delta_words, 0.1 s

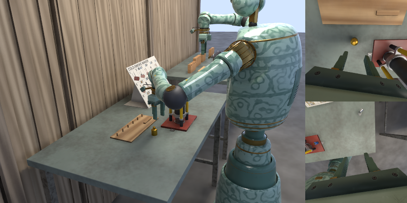R 325 321 1728, 1 100 0, 37 0 93, 48. L 11 541 1221, 0 100 0, 64 0 77, 50. Base. Camera 654, -1 36 93, 100 4 0

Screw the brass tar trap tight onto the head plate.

L right 0 B514479532
